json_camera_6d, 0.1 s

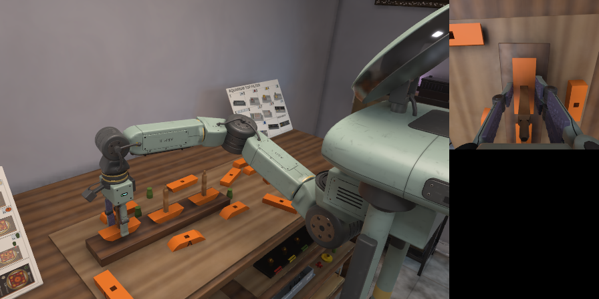R -287 208 904, -6 91 41, -68 -34 65, 37. Base. Camera 654, 6 -91 -41
{"arm": {"position": [-0.287, 0.208, 0.904], "rotation": [-0.728, 0.246, -0.640, -0.683, -0.336, 0.649], "gripper": 0.037}, "base": [0.000, 0.000, 0.000]}

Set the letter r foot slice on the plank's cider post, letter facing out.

{"arm": {"position": [-0.288, 0.220, 0.909], "rotation": [-0.728, 0.241, -0.642, -0.683, -0.337, 0.649], "gripper": 0.027}, "base": [0.000, 0.000, 0.000]}
